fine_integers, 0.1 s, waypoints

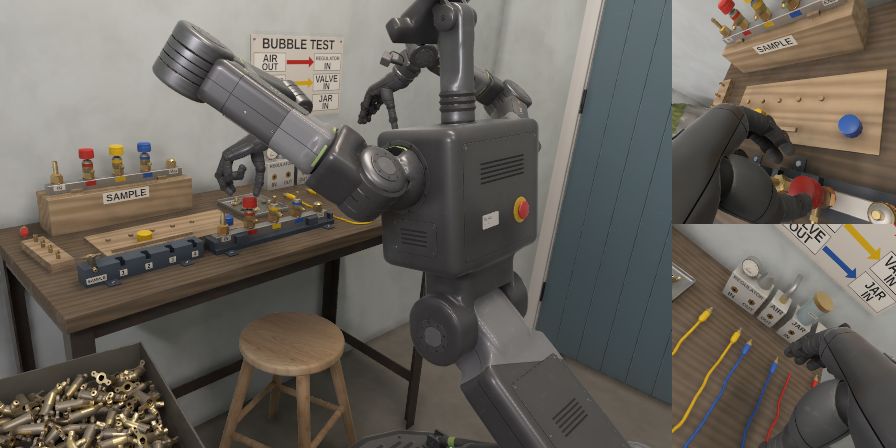R 453 -223 235, 0 0 -100, 100 0 0, 96, tips 15 -12 123, 21 106 124, 4 106 125, -13 107 122, -28 104 102. L 456 198 122, -1 -1 -100, -77 -64 1, 39, tips 18 -19 126, 24 -73 126, 6 -73 126, -10 -40 66, -21 -39 59. Base. Camera -509 857 479, 67 -66 -35, -69 -73 6
45306,-22290,23484,-22197,-22186,33,9600,1493,-1202,12307,2112,10563,12425,394,10632,12533,-1255,10667,12163,-2815,10435,10223,45556,19760,12194,28388,-13246,-78,3934,1833,-1857,12582,2382,-7277,12551,646,-7305,12570,-987,-3986,6629,-2119,-3894,5947,0,0,0

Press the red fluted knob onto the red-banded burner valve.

45280,-22262,23391,-22206,-22195,18,9600,1492,-1200,12307,2112,10562,12425,393,10631,12533,-1256,10666,12164,-2815,10434,10224,44259,18792,10640,28462,-13090,-17,3798,1598,-2034,12526,2379,-7282,12549,643,-7311,12567,-992,-3977,6619,-2094,-3891,5951,-30,15,5
